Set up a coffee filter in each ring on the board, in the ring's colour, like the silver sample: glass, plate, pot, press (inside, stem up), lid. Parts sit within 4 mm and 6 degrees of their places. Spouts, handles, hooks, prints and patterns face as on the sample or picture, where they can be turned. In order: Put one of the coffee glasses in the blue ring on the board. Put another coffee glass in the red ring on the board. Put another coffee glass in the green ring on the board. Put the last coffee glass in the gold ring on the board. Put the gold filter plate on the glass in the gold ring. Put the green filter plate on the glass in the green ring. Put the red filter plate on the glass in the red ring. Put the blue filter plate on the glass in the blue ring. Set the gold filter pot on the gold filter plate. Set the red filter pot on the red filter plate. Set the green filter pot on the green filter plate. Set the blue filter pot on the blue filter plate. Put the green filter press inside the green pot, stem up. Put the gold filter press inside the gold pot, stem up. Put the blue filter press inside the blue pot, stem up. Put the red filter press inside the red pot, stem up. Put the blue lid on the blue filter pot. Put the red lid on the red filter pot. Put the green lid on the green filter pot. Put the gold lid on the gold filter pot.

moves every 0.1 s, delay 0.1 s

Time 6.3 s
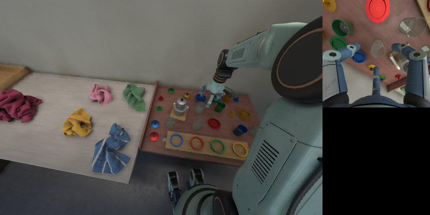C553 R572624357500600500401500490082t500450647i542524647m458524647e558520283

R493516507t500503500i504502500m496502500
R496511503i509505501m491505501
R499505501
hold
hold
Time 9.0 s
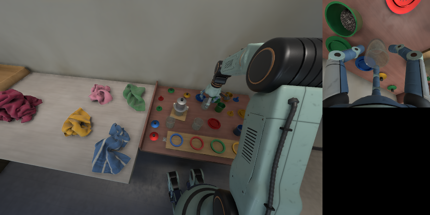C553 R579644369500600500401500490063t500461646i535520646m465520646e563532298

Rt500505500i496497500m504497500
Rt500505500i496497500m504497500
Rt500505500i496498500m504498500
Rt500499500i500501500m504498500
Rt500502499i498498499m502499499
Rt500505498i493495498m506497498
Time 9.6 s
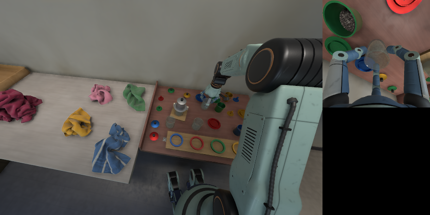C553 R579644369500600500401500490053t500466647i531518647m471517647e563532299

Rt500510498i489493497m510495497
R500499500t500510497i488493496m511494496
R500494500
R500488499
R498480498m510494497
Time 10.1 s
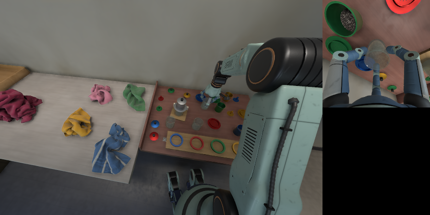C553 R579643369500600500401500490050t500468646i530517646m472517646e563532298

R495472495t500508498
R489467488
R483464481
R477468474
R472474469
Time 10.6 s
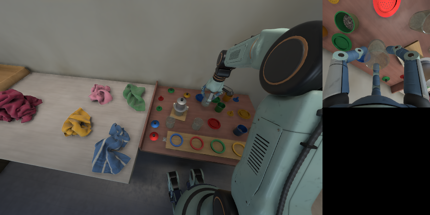C553 R573626363500600501401500490050t500468646i530517646m471516646e559523288

R468481466
R467487464
R467493463
R466496462
R466498463
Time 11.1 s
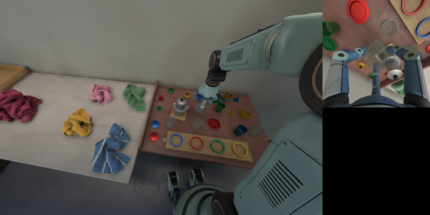C553 R558619345500600501401501490050t500468646i530517646m471516646e553513269

R465500462
R465503463
R466505463
R466508463
R466512464
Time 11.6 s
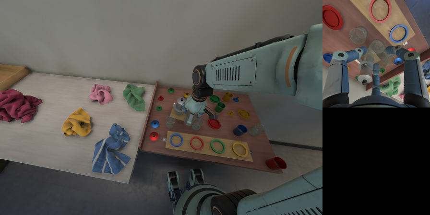C553 R537620322501600501401501490050t500468646i530517646m471516646e552508253

R469518468
R474522472
R481525480
R488524489
R494520495
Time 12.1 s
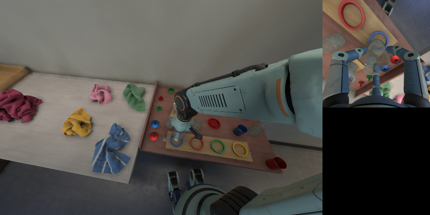C553 R523631308500600500401500490050t500468646i530517646m471516646e553508251

R498513498
R500506499
hold
R500500500
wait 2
Rt500509497i490492497m510494497
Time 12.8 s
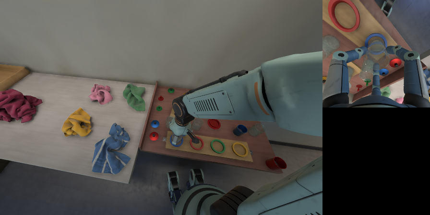C553 R522636306500600500401500490050t500468646i530517646m471516646e551508255

hold
hold
R502503500
R503507499
R502509499
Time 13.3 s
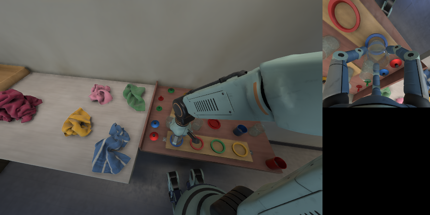C553 R523637306500600500401500490050t500468646i530517646m472516646e551509255

R501509500
R500507501
R500504500
R500502500
hold
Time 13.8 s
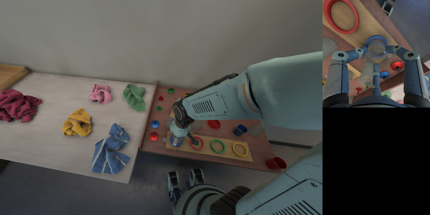C553 R523640306500600500401500490050t500468646i530517646m472516646e549509258

hold
Rt500504499i494497499m505496499
R500500500t500500501i499500500m500500501
Rt500498500i502501500m498501500
R500499500t500496500i504502500m497502500
R500495500t500489500i509505500m491505500
R500489500t500487500i510506500m489506500
R499479503t500491500i507504500
R497473508i503502500
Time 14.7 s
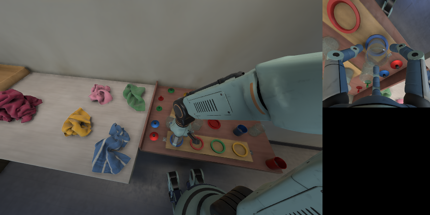C553 R523637306500600500401500490074t500455647i540522647m462522647e550509256

R493477522
R489485536
R486495544
R486503544
R489510535
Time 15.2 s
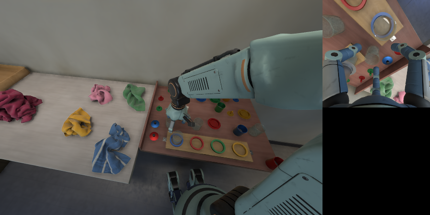C553 R518628323500600499401500490078t500453647i541523647m459523646e549510260

R492515524
R495515514
R498512505
R500507501
hold
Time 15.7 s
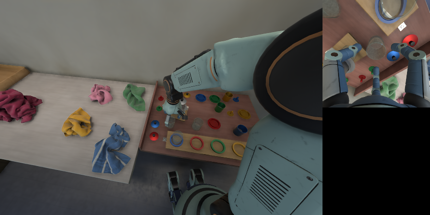C553 R515635332500600500401500490078t500453647i541523647m459523646e543515273

hold
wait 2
R501505499t500505500i495498500m504498500
R501511499
R501517500t500505500i496498500m504498500
R500519501t500505500i496497500m504498500
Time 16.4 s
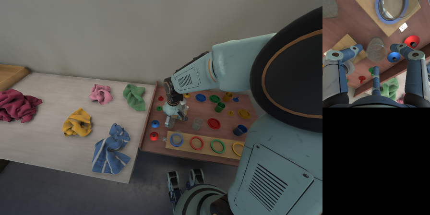C553 R515638332500600500401500490072t500457647i538522647m461522647e543516274

R500514501t500505500i496497500m504498500
R500508500t500505500i496497500m504498500
Rt500505500i495498500m504497500
Rt500505500i495498500m504497500
R500500500t500505500i495497500m504497500
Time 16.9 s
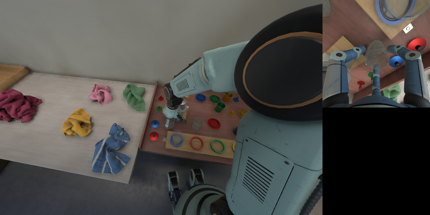C553 R515644332500600500401500490059t500464647i532519647m467519647e541518278

Rt500502500i499499500m504498500
Ri499499500m501500500
Rt500505498i494496498m505498498
Rt500508497i490494496m509495497
Rt500510497i487492495m511493496
R500499500i488492496
R500494500m511494497
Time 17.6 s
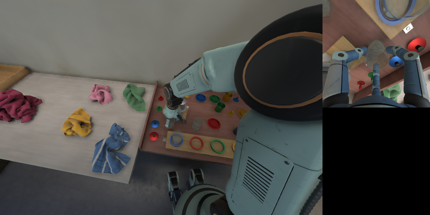C553 R515644332500600500401500490051t500468646i529518646m470517646e541518278

R501487500
R503478499
R506470498
R516464497
R528464496
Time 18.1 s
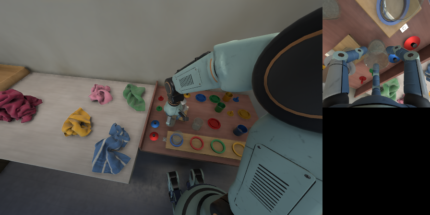C553 R516635332500600500401500490051t500468646i529517646m470517646e544515272

R539473493
R548482489
R548489480
R543491470
R534492459
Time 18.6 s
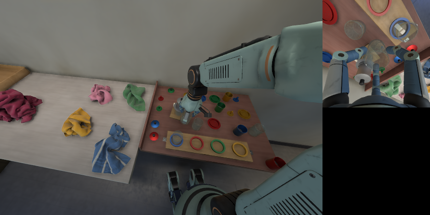C553 R537622327499600500401499490051t500468646i529517646m470517646e552509256

R524496454
R517509456
R512523463
R507529478
R504529489
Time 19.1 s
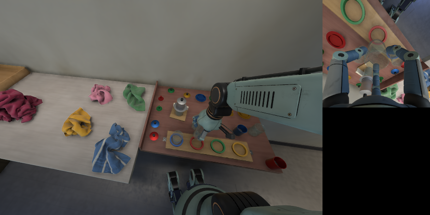C553 R551624305500600501401500490051t500468646i529517646m470517646e553506237

R501522496
R500514498
R500507499
hold
hold
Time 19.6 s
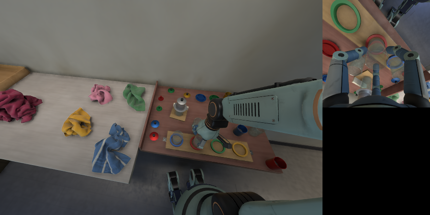C553 R552635302500600500401500490051t500468646i529517646m470517646e553507244

hold
hold
R500504501
R500508501
R500510501
R500510500
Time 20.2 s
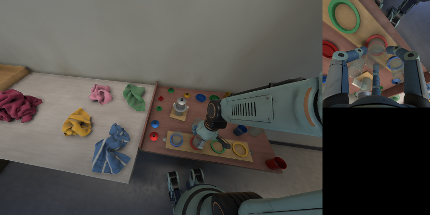C553 R552637302500600500401500490051t500468646i529517646m470517646e553507246

R500509500
R500506500
hold
hold
Rt500507498i492494498m509496498
Rt500502499i497498499m503499499
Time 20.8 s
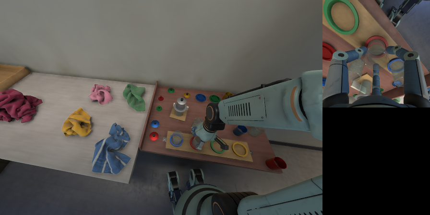C553 R552640302500600500401500490051t500468646i529517646m470517646e553507250

R500500501t500499500i501501500m499500500
R500499500t500497500i503502500m497501500
R500495500t500495500i504502500m496502500
R500488501t500485500i511506500m488507500
R501479503t500488500i509505500m491506500
R502474508i506503500m494504500
R504477523
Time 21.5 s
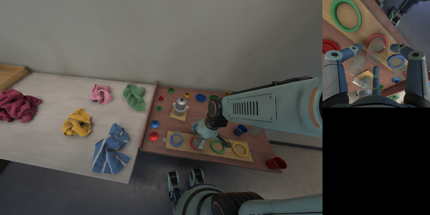C553 R552633303500600500401500490077t500453646i540523646m460523646e553507245

R506485538
R508495546
R508503545
R506510536
R504515525
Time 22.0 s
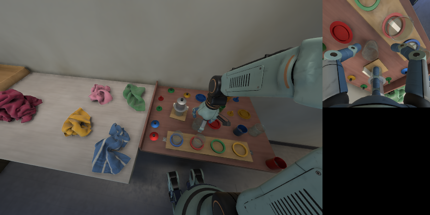C553 R555629324500600499401500490078t500453646i540523646m459523646e553509256

R502515514
R501512505
R500506501
R500502500
R500500500
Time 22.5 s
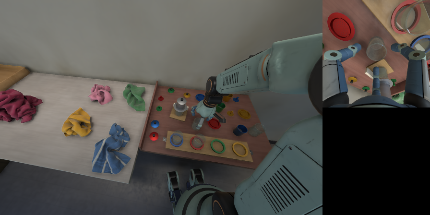C553 R556635329500600500401500490078t500453646i540523646m459523646e553512266

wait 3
R500505500t500505500i496498500m504498500
R500511500
R500516500t500505500i496497500m504498500
R500518500t500505500i496497500m504498500
R500514500t500505500i496498500m504498500
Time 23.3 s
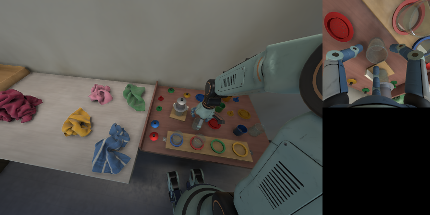C553 R556639329500600500401500490070t500457646i537522647m462522646e553513269

R500508500t500505500i496498500m504498500
R500503500t500505500i496498500m504498500
Rt500505500i496498500m504498500
Rt500505500i496498500m504498500
Rt500504500i496498500m504498500
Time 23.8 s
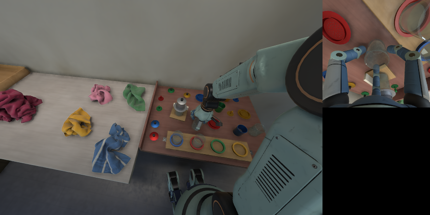C553 R556644329500600500401500490057t500465646i532518647m468519646e553514272

Rt500499500i500499500m504498500
Rt500502499i497498499m503498499
Rt500506498i492495497m507496498
Rt500510497i487493496m510494496
Rm510494497
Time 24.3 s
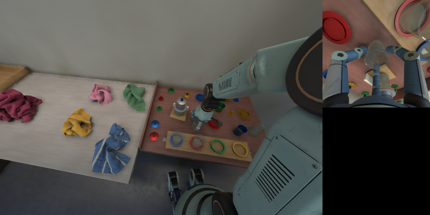C553 R556644329500600500401500490052t500467646i530517646m470517646e553514272

R500495500i489494497
R501489499
R504481495
R508476489
R515477479
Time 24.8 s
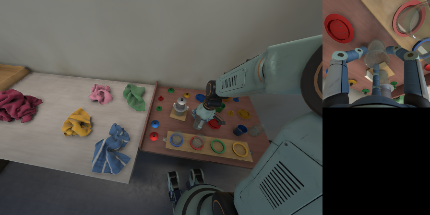C553 R557638328500600500401500490051t500468646i529517646m470517646e553512268

R522480470
R527486464
R529492462
R528497462499500500500
R526501465
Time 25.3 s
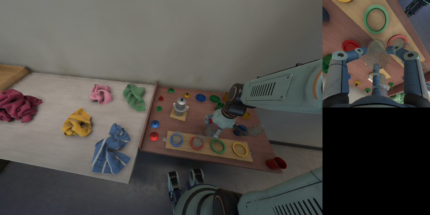C553 R571630310500600501401500490051t500468646i529517646m470517646e552507250

R522506471
R516509478
R510510487
R505510493i490493497m511495497
R502506498
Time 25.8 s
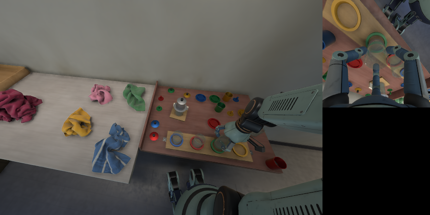C553 R580633298500600500401500490051t500468646i529517646m470517646e550507246

hold
hold
hold
hold
R501504500
R501508500
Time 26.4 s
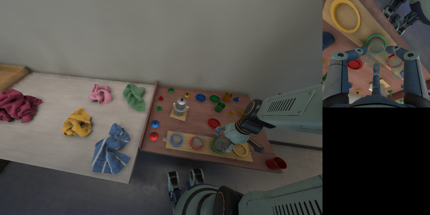C553 R580634298500600500401500490051t500468646i530517646m471517646e551507247

R500510501
R500510501
R500508500
R500506499
hold
